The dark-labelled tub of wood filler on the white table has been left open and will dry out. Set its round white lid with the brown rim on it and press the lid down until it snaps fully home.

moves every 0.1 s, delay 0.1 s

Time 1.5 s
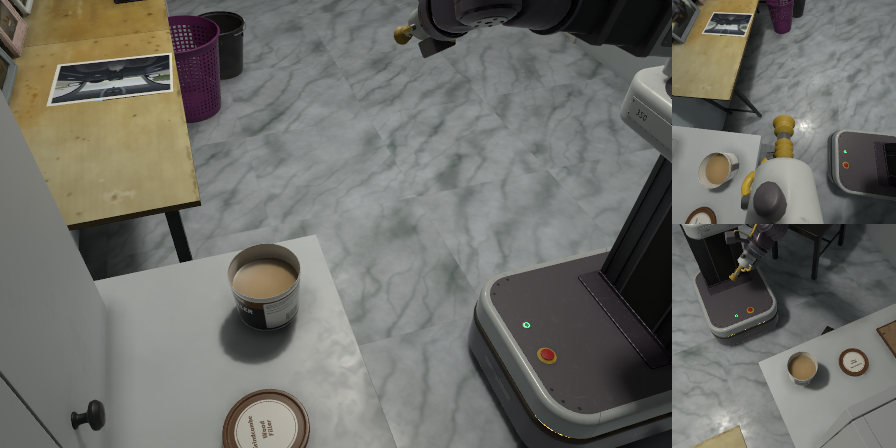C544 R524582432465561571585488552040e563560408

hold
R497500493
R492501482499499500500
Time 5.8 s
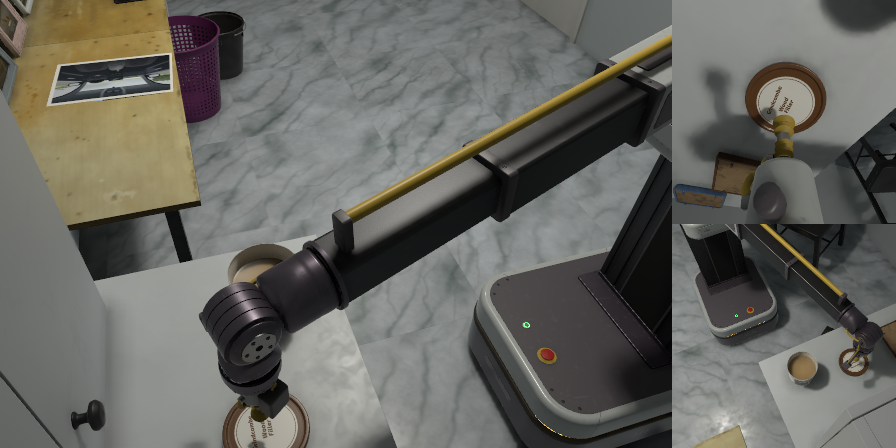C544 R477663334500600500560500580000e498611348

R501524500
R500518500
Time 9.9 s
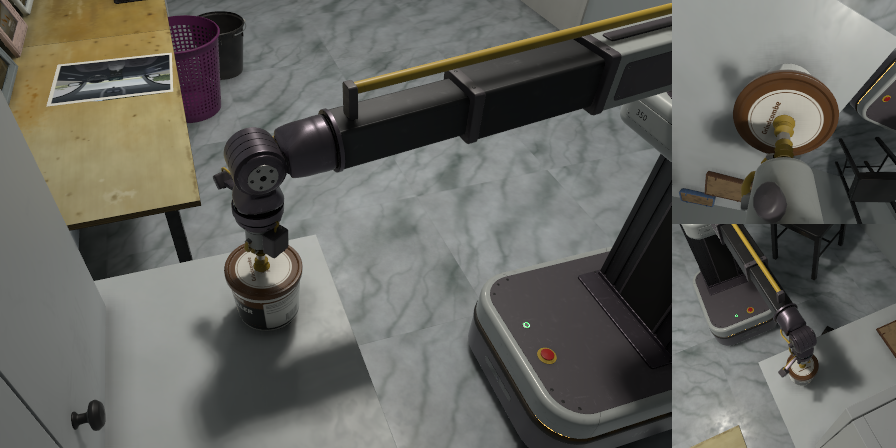C544 R474650386496600499560504580000e499601396

R500510500
R500515500
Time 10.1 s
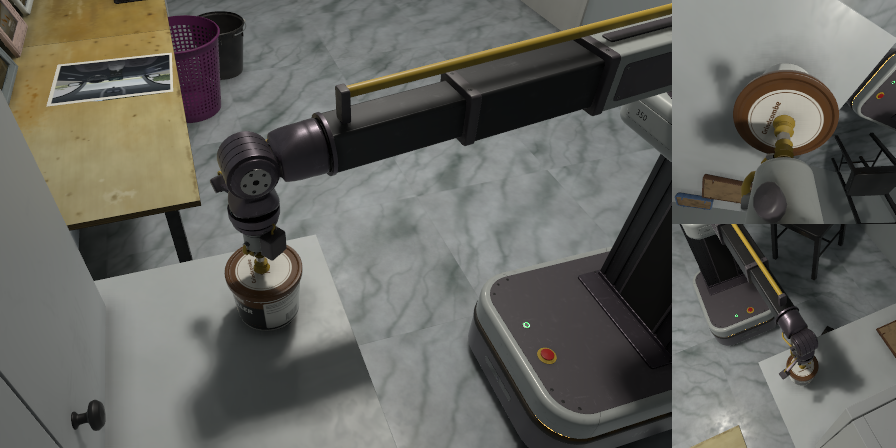C544 R474651386499600500560500580000e497602395

R500520500
R500520500
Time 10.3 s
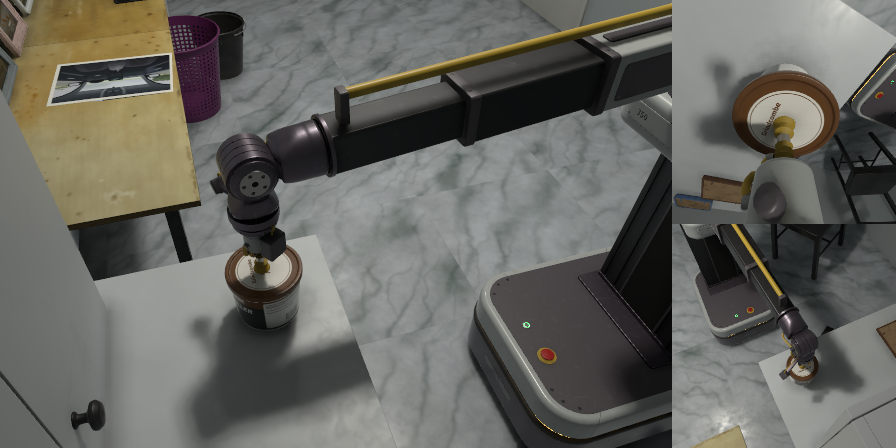C544 R474652386500600500560500580000e497603395

R500519500
hold
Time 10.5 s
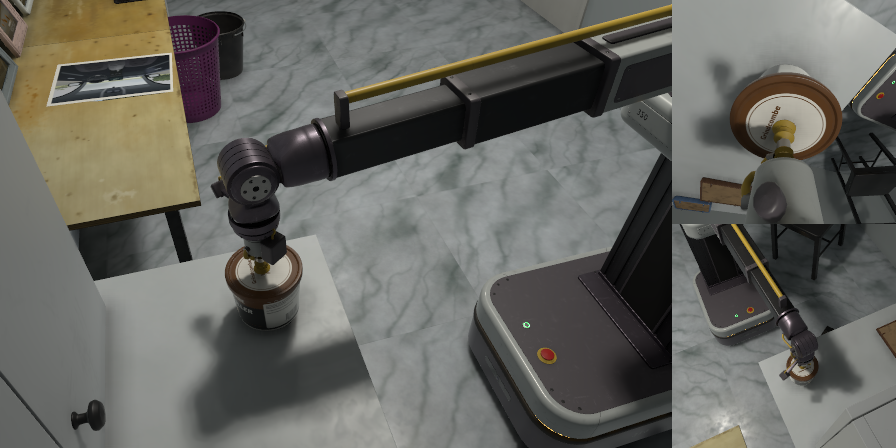C544 R474653386500600500560500580000e496604395

R500518500
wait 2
R500511500
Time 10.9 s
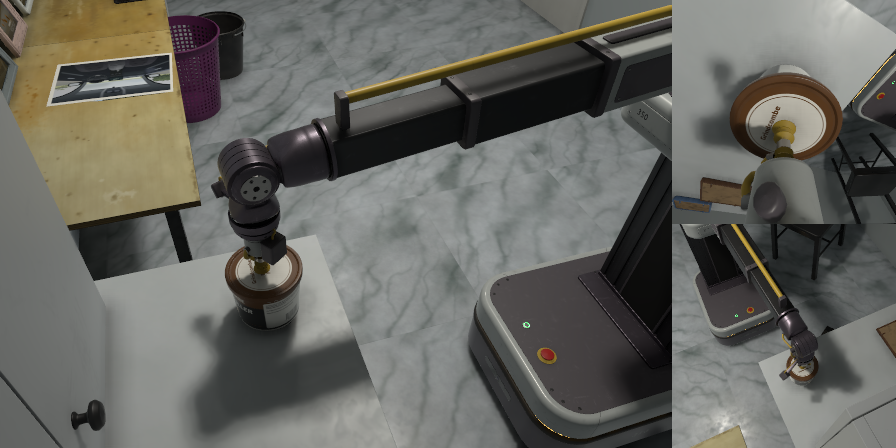C544 R474654386499600500560500580000e496604395

R500505500
R500501500
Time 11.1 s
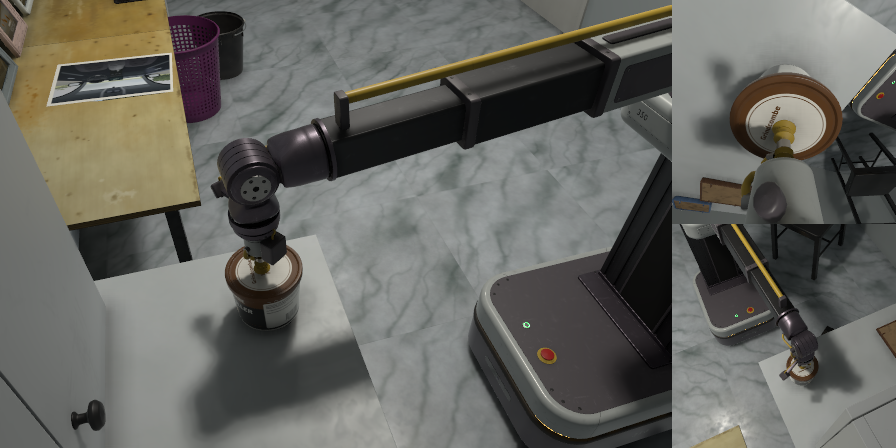C544 R474653386500600500560500580000e496604395

R500498500
R500498500
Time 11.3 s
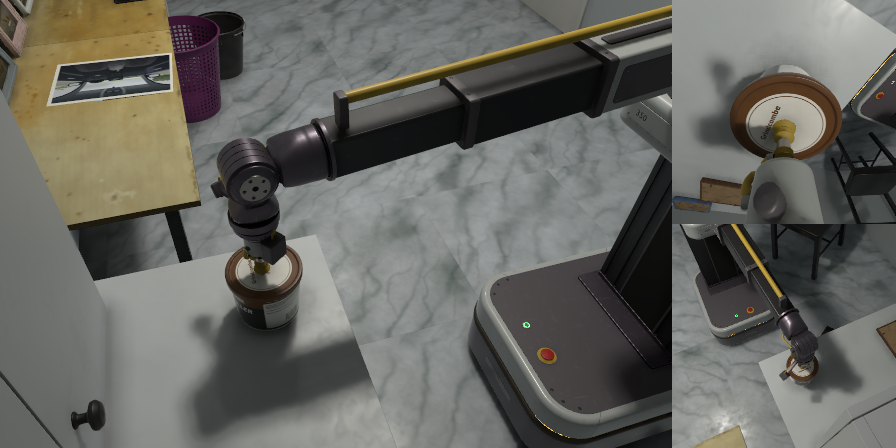C544 R474653386500600500560500580000e497604395

R500498500
hold
hold
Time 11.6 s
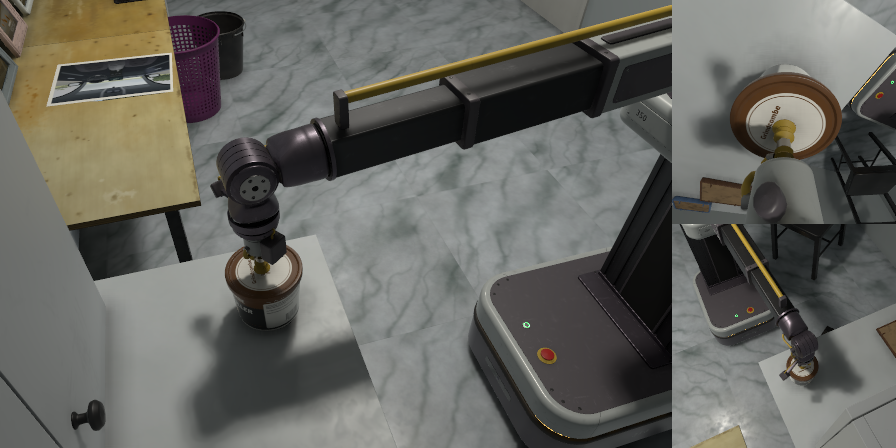C544 R474653386500600500560500580000e497603395

R500498500500500500530
hold
hold
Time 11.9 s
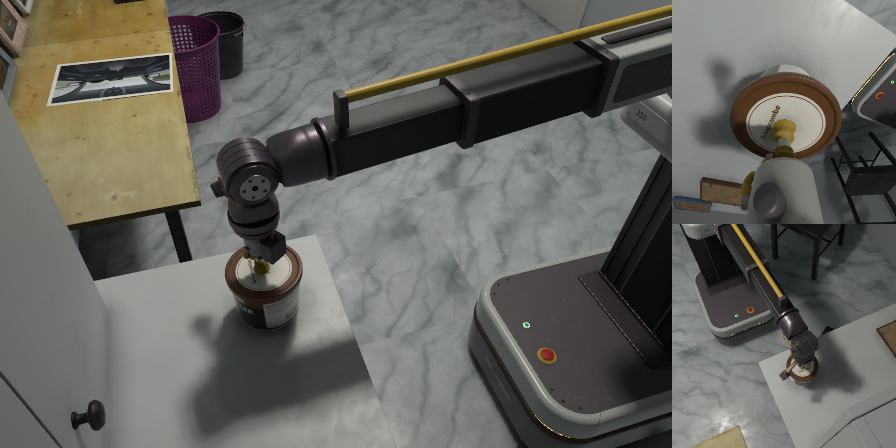C544 R474653386500600500560500580000e497603395

hold
hold
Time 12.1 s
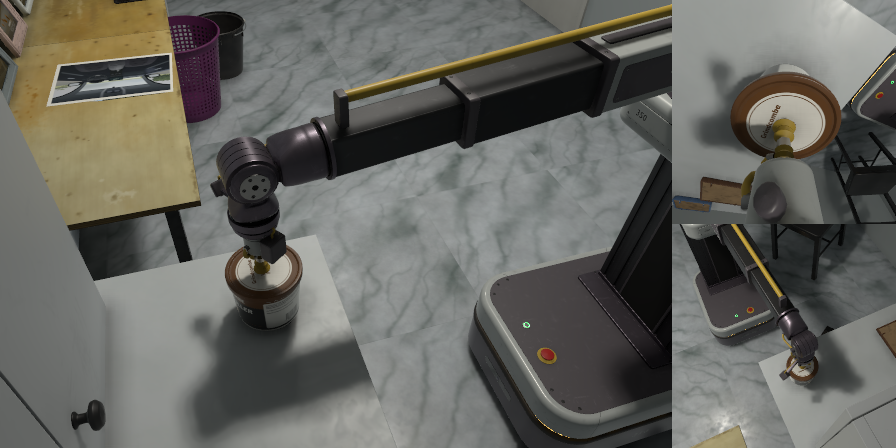C544 R474652386500600500560500580040e497603395

hold
R500500500
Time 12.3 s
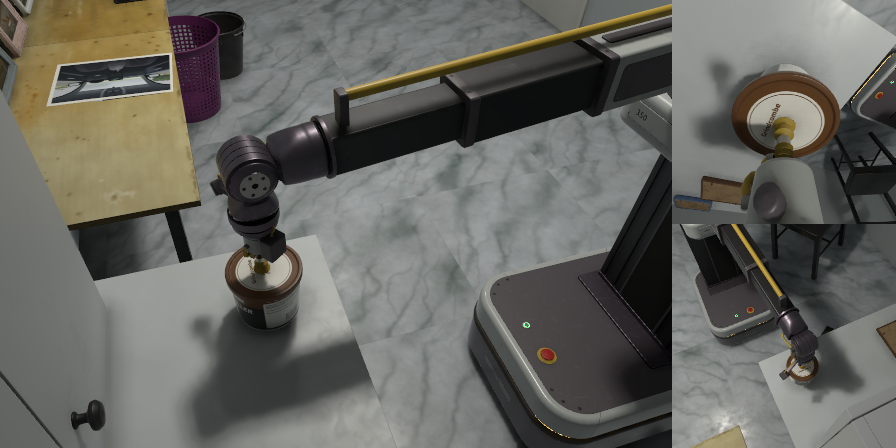C544 R474652386500600500560500580040e497603395

R500498500
R500492500499500501500
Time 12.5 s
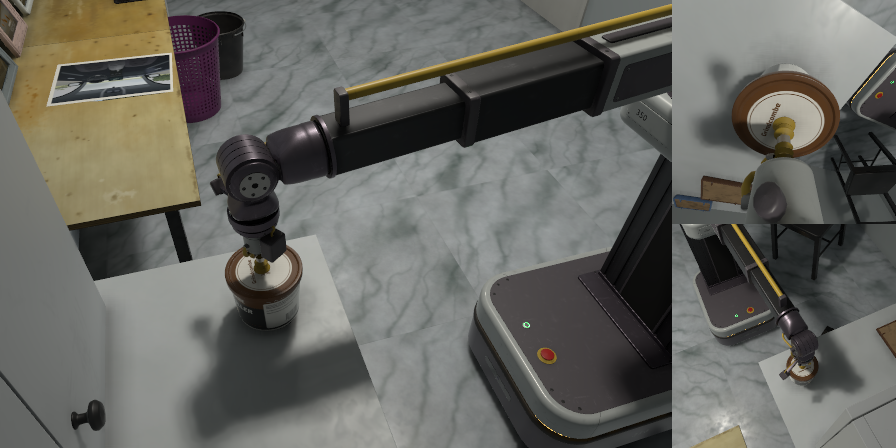C544 R474652386500600500560500580040e497603395

R501484500499500502500
R504473501498500506500
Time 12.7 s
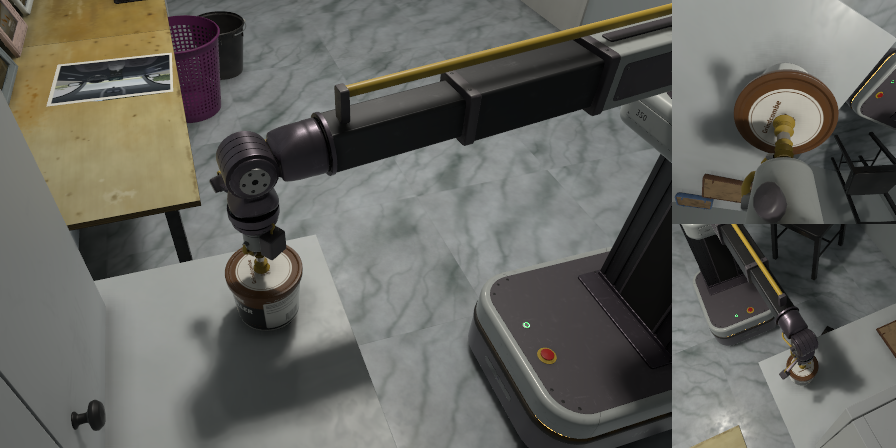C544 R474650386499600500560501580040e497601395

R508465503496500511500
R514462506494500515500
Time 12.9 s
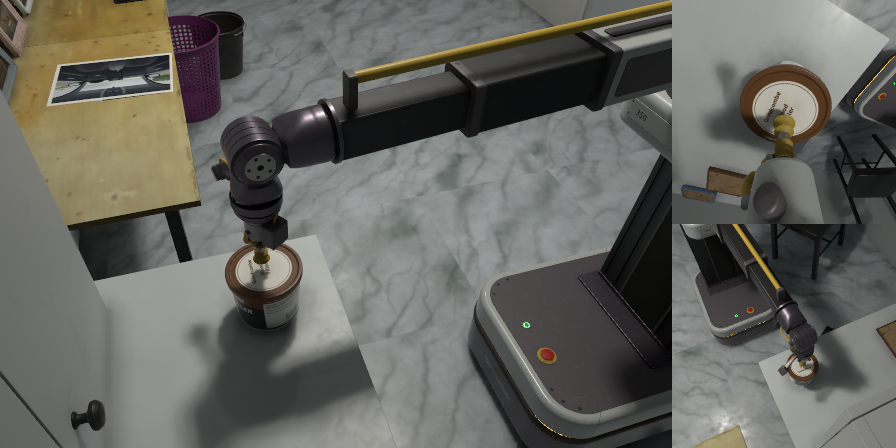C544 R474644386494600498560505580040e499597396

R519462508493500516500
R524466510493500516500
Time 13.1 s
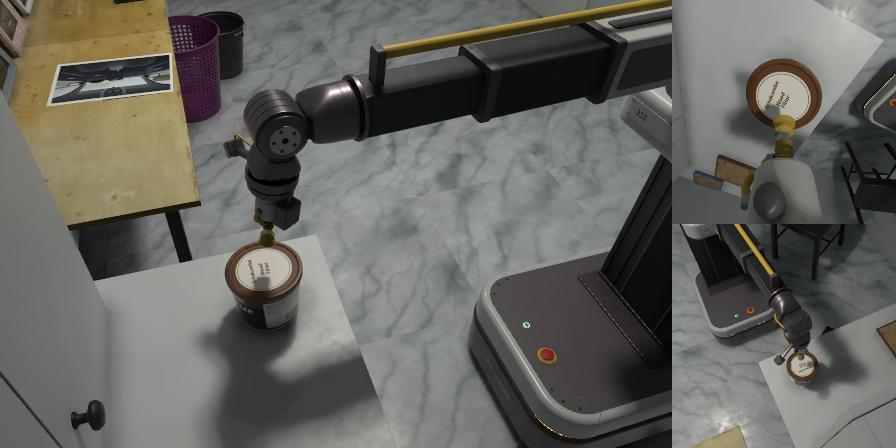C544 R478636387483598494559515579040e507590399

R528469511493500517500
R531473512493500517500
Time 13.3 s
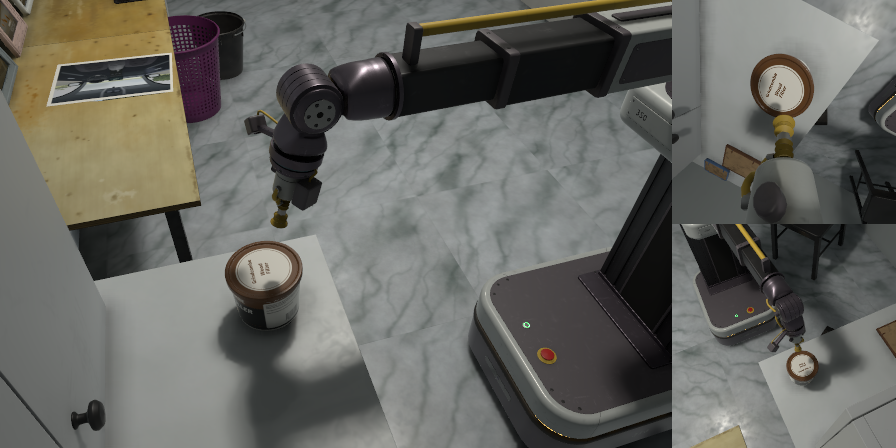C544 R483629390472595489557526578040e517585403

R534477513494500517500
R532482513494500515500
